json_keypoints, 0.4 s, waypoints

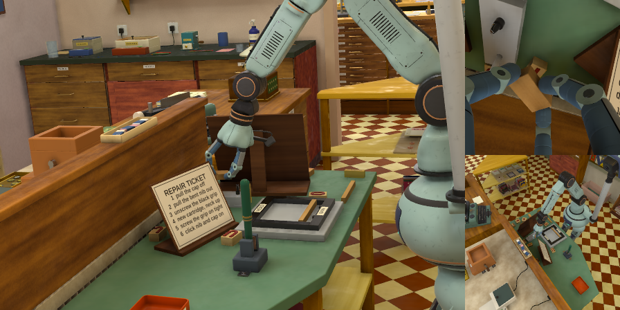R 528 27 110, 32 2 -95, 12 99 6, 32, tips 0 -33 146, 4 2 145, -30 18 146. Base. Camera -140 1678 650, 35 -90 -26, -94 -34 -8
{"arm": {"points": [488.7, 23.9, 223.3, 524.6, 0.7, 108.1, 530.7, 52.4, 111.4], "thumb": [0.0, -33.0, 146.4], "index": [3.9, 2.1, 145.2], "middle": [-29.7, 18.4, 146.2]}, "base": [0.0, 0.0, 0.000]}

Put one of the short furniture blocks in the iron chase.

{"arm": {"points": [405.6, 25.1, 214.2, 420.1, 8.0, 94.8, 442.1, 38.5, 99.1], "thumb": [0.0, -26.8, 144.9], "index": [1.5, 0.2, 143.8], "middle": [-22.9, 10.7, 143.5]}, "base": [-0.2, -0.7, 0.000]}
